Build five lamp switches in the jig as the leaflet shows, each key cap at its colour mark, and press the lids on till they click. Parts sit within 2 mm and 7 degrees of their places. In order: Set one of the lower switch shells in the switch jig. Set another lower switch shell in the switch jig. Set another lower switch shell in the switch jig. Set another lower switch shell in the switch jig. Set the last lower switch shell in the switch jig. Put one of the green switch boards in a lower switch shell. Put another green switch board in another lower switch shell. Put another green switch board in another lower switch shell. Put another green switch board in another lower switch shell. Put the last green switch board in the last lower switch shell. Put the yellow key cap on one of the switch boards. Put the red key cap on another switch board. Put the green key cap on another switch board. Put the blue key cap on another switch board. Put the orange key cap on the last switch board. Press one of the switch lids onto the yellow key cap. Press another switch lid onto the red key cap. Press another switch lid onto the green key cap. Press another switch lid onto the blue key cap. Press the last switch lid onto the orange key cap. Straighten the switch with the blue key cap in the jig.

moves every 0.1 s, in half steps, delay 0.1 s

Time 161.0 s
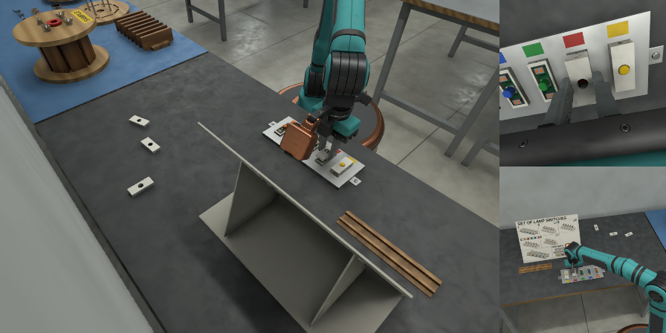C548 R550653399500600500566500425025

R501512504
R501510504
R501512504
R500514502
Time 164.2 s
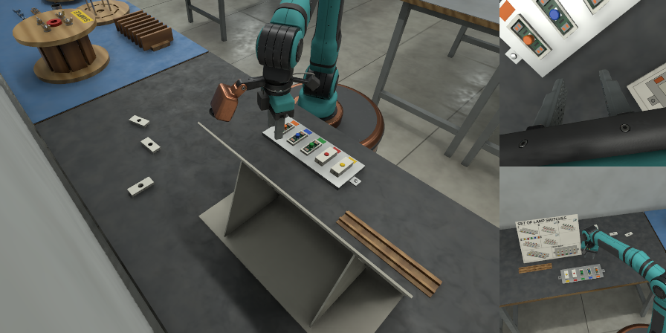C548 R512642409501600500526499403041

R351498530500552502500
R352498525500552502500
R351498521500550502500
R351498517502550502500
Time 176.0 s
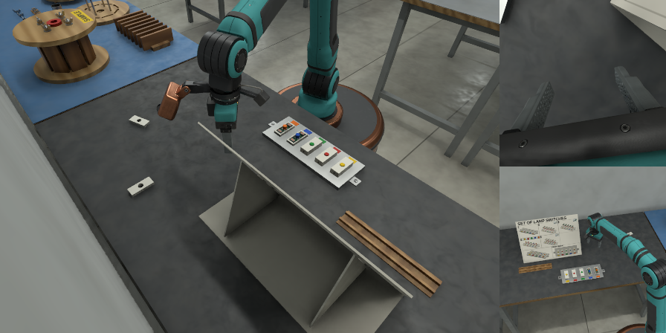C548 R483642400500600500495500400077

R379498458500548502500
R381496455500548502500
R382496451500548502500
R384498451498548502500
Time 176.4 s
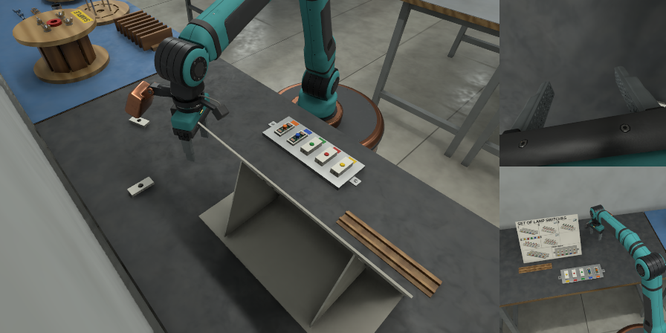C548 R464642393501600500468500405077

R384500449498548502500
R385502447498548500500
R392510447500546500500
R402520450500542500500
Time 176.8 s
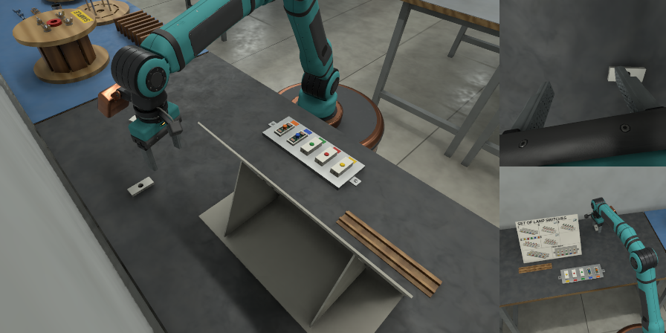C548 R445642384500600500443500418077

R425534462500534500500
R449540474500522500500
R472538489500512500500
R487528496
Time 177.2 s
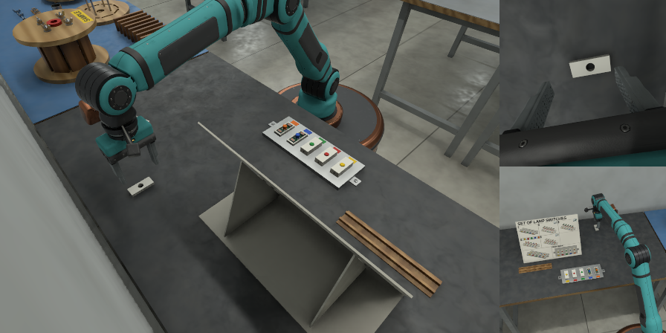C548 R431647377500600500428500431077

R496518501
R500506502
hold
hold
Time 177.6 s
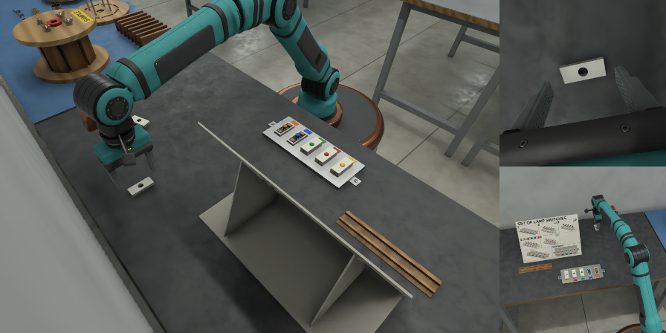C548 R429651376500600500426501433077

R500506502
R500514502
R500526502
R500530502
R500530502
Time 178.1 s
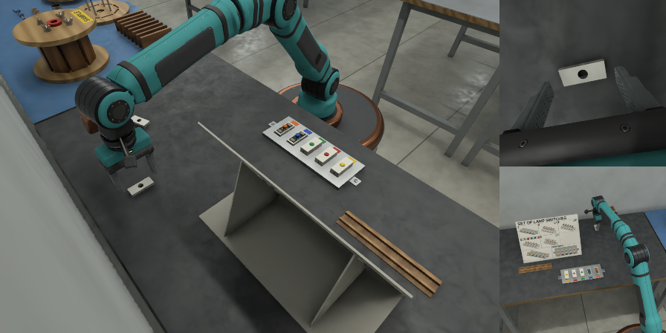C548 R429654376500600500426500433077

R500526502
R500518502
R500510502
hold
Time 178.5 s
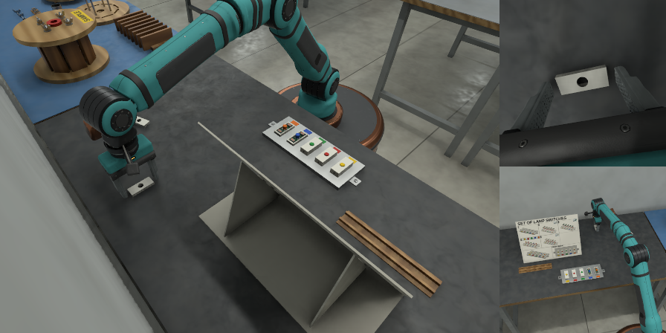C548 R429658376500600500426500433077

hold
R501498504498500500462
hold
hold
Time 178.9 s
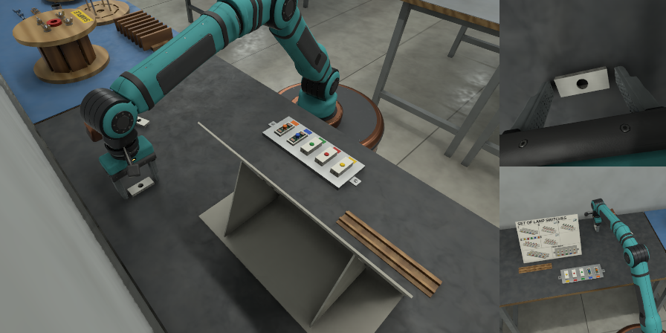C548 R429659376500600500426500433074

R500496502
hold
hold
R500482502
R503466504
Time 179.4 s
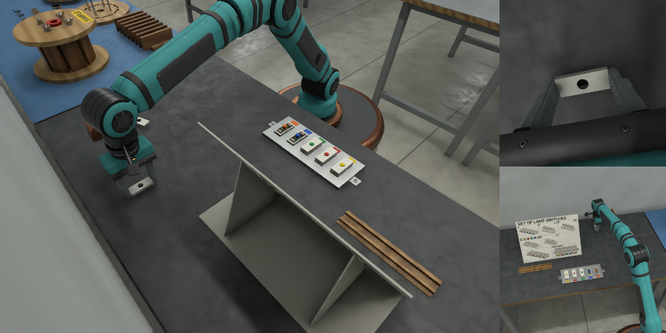C548 R429659376500600500426500433061

R510442510
R524424520
R551418540
R583426559
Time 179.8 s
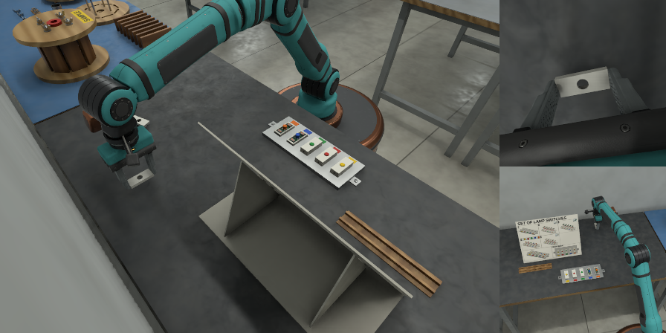C548 R431651377500600499426500433061

R610446573
R627464576
R634482572502500500500
R637492568
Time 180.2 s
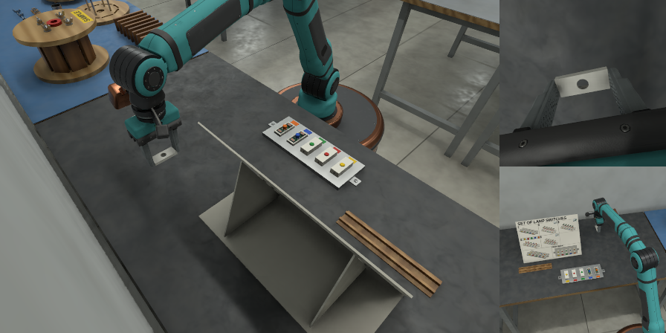C548 R448642388500600499426499433061

R639496566
R640496561
R642496559
R644496557
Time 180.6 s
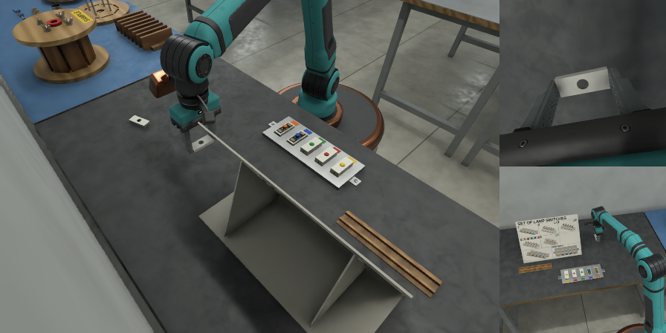C548 R470642398500600500426500433061

R645498554
R645498552
R647498550500502498500
R646496548
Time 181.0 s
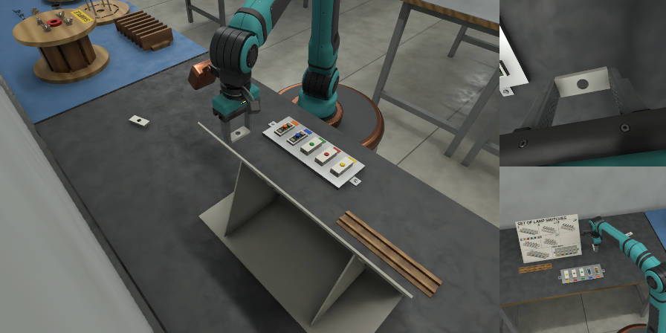C548 R494642407499600500426500433061

R646498548
R644500544
R635508540
R619518534
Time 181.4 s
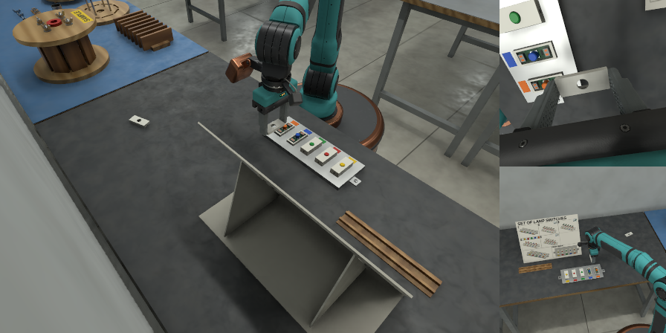C548 R520643415500600500425500434061

R590532527
R560540518
R530538509
R513528504500500500500
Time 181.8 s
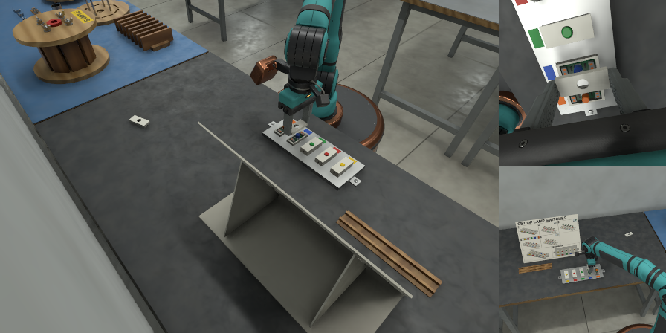C548 R531648418500600500425500433061

R505516503
hold
hold
hold
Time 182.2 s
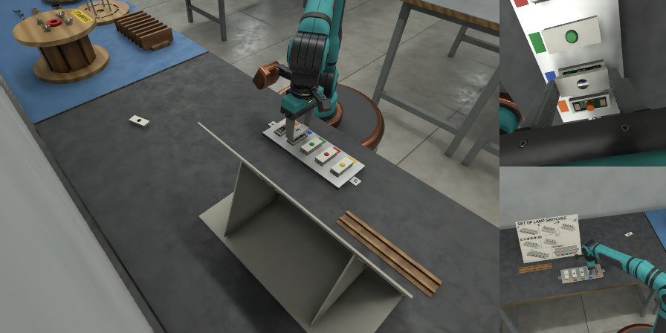C548 R532651418500600500425500433061

R500504502
R500512502
R500516502
R500516502
R500512502
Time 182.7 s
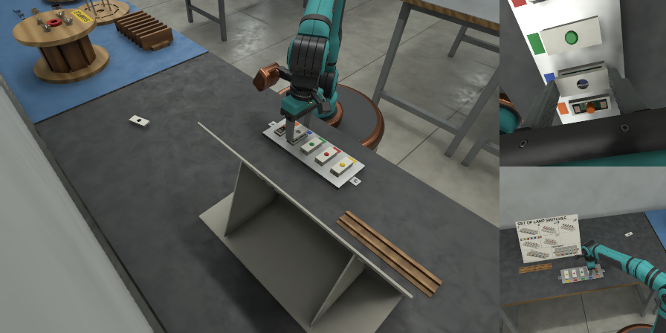C548 R532653418500600500425500433061

R500510502
R500512502
R500514502
R500516502
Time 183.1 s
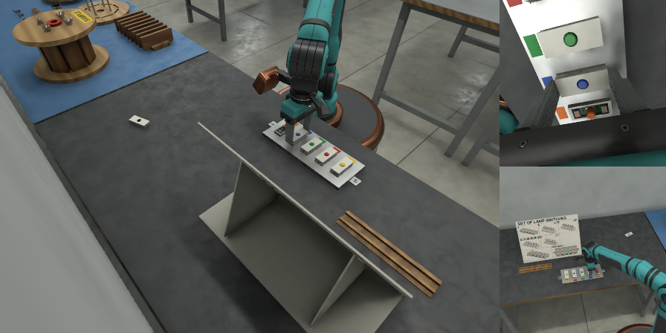C548 R532655418500600500425500433061

R500520502
hold
R500516502
R500508502
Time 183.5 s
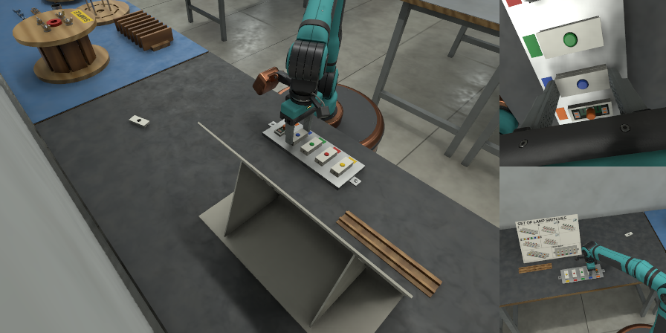C548 R532655418500600500425501433061

R500500502
R500498502
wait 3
R500498502500500500513
hold
hold
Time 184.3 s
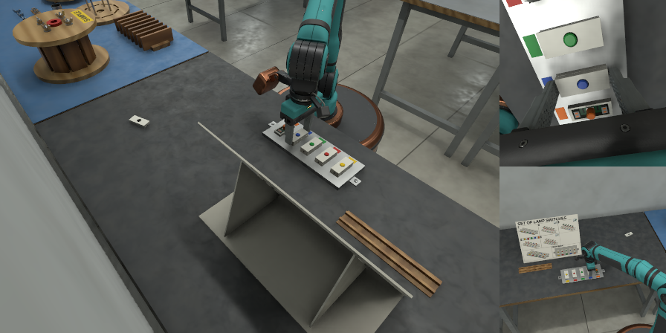C548 R532655418500600500425500433074

hold
R500490502
R500478502
R492458503
R481438507498498500500
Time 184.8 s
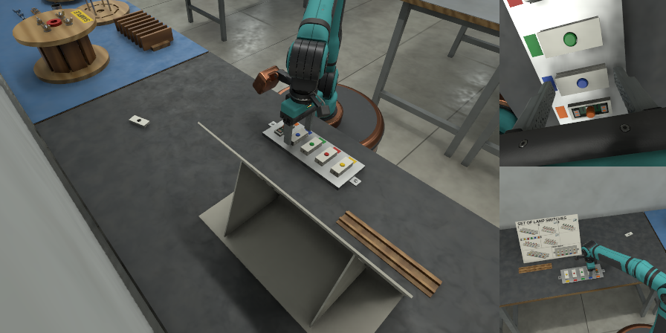C548 R532654418500600500425500433074

R451430512500496500468
R416436518500492500500
R384454524500490500500
R365474527500488500500
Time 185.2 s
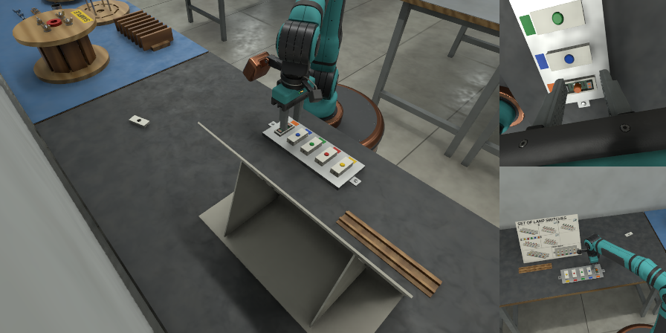C548 R524644420500600500427500432042

R357486530500488500500
R355492531500488502500
R355496531500490502500
R355498531500490502500
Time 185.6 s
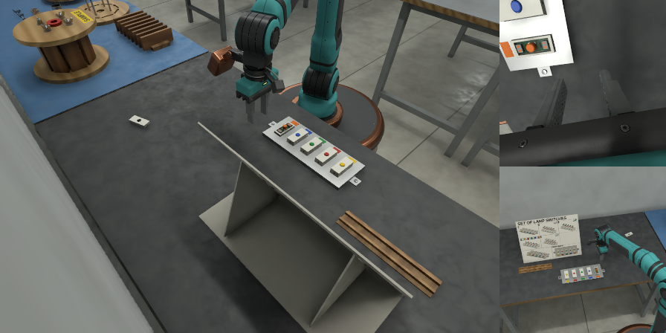C548 R501642424501600500432501427042

R355498531500488502500
R353500531500488502500
R353498531498488502500
R353498531498488502500
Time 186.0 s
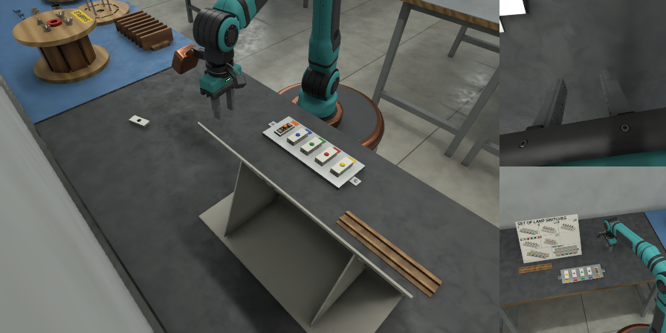C548 R478642428501600500437501422042

R355498531500488502500
R355500531500488502500
R355500529500488502500
R353500529500488502500
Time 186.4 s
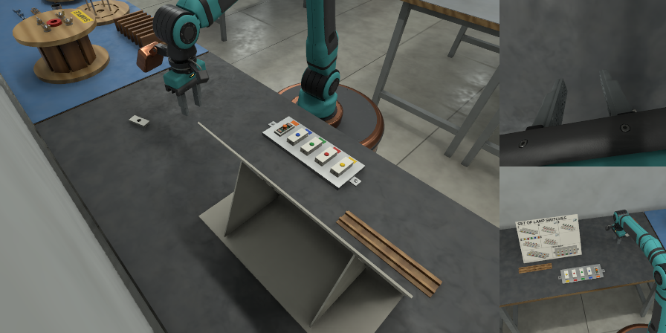C548 R454642433501600500442500418042

R355500531500488502500
R355502531500488502500
R363510529500490502500
R373520526500490502500
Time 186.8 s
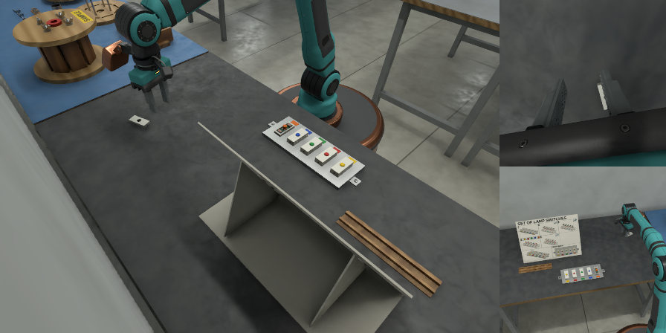C548 R431642437500600500448500414042

R398532521
R428540516500494500500
R459540509
R481532505
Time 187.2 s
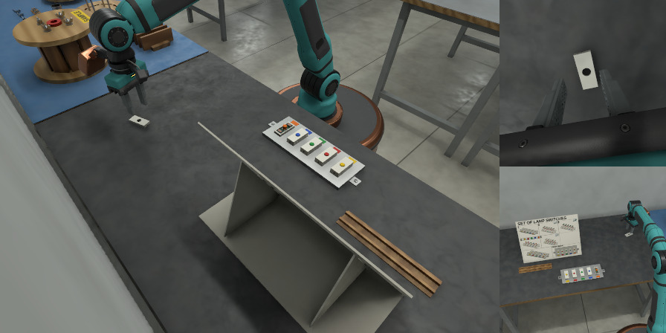C548 R414647441501600500452500412042

R492522501
hold
hold
hold
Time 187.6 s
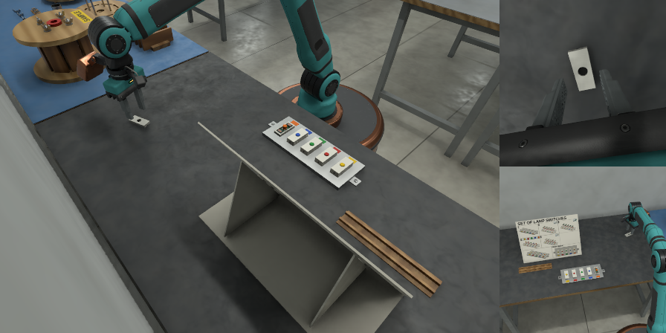C548 R413651441500600500452500412042

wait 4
R502498500
hold
hold
R502506502
R502514502
R502526502
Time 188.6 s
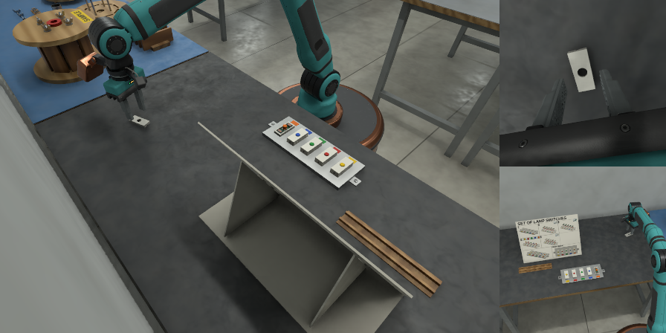C548 R413652441500600500452500412042

R502532500
R502530500
R502526502
R500518502
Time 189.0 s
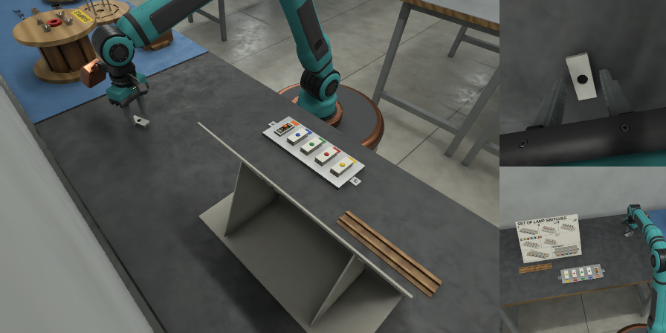C548 R413657441500600500452500412042

R500512502
hold
hold
hold
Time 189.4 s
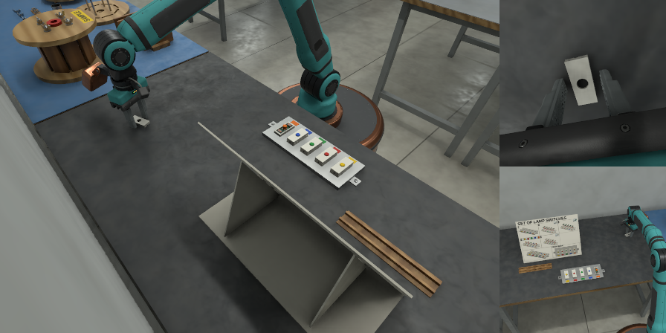C548 R413659441500600500452500412042

R502498502498498500464
hold
hold
R500496500500500502500
hold
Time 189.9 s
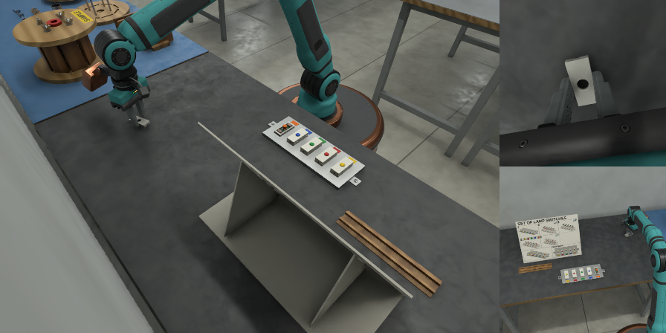C548 R413659441500600499453500412025

hold
hold
R502484502
R504468501
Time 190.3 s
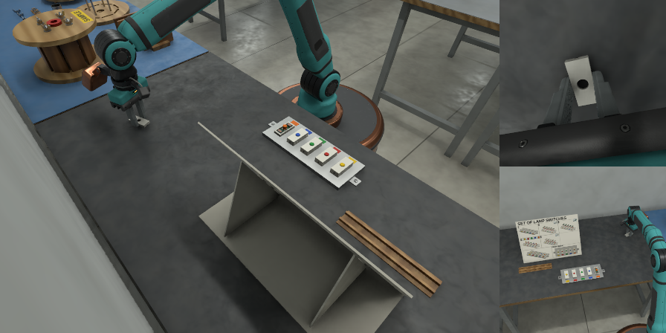C548 R413659441500600500453500412025

R514444502500496500500
R530426499500492500500
R564420495500480500500
R600426489500470500500
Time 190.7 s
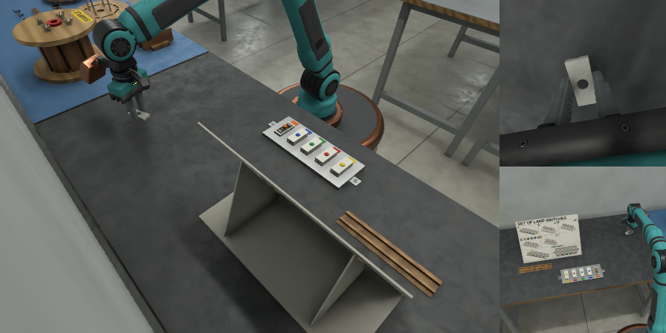C548 R415651440499600500455500411025

R629446486500460500500
R643466484500456498500
R650482485500454498500
R652492484500452498500
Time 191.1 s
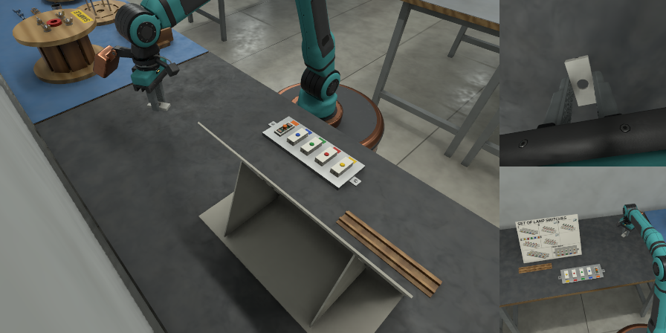C548 R438642438499600500478500402025

R652496484500452498500
R652498484500452500500
R652498484500452500500
R653498484500452500500
